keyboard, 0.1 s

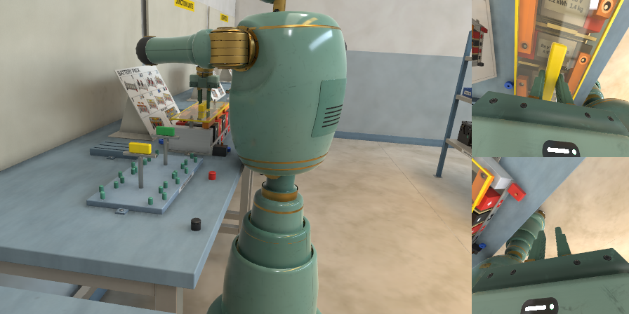R 158 166 1685, 1 100 -1, 63 0 78, 20. L -114 256 1475, 1 100 4, 99 -1 -15, 22. Base. Camera 397, 2 30 95, 100 -5 0

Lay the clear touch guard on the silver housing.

L> a1 f2 z15
